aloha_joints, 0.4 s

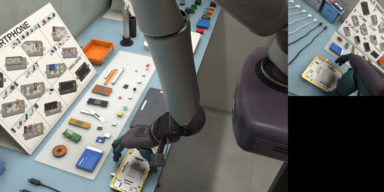R joints -34 63 0 132 29 -51 12, 361 135 32, 2 0 -100, 100 -5 2, 92, tips 15 -7 124, 24 100 125, 6 100 125, -10 40 66, -21 39 60. Torso joints 855. Camera 189 556 674, 25 -71 -66, -94 -34 1
[-0.600, 1.103, -0.001, 2.304, 0.498, -0.888, 0.205, 0.96, 0.015, -0.007, 0.124, 0.024, 0.100, 0.125, 0.006, 0.100, 0.125, -0.010, 0.040, 0.066, -0.021, 0.039, 0.060, 0.855]

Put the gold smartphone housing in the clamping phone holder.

[-0.597, 1.148, 0.001, 2.280, 0.489, -0.907, 0.215, 0.95, 0.015, -0.007, 0.125, 0.023, 0.099, 0.125, 0.006, 0.100, 0.125, -0.010, 0.040, 0.066, -0.021, 0.039, 0.059, 0.855]
